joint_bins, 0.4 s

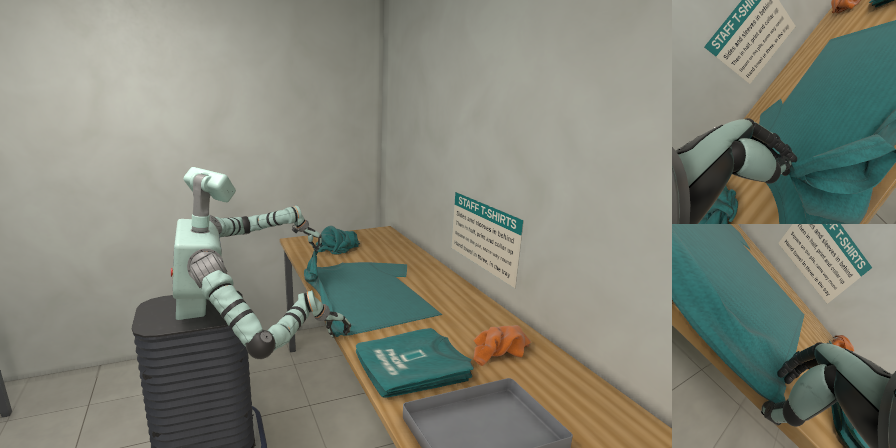R joints 32 50 -36 112 40 -79 77, 525 -225 10, 14 0 -99, 99 1 14, 36, tips 13 16 104, 17 64 105, 3 65 105. L joints 52 63 -28 107 84 -93 64, 560 274 174, 0 0 -100, -99 13 0, 0, tips 12 -45 100, 19 -46 105, 4 -40 103. Torso joints 225. Base. Camera 84 -1703 960, 27 91 -31, 96 -29 -1

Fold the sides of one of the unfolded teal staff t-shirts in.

126 129 128 130 127 128 129 5 129 139 125 128 119 126 128 121 127 128 128 128 128 128 128 128 0 128 128 128 128 128 128 128 128 128 128 128 128 128
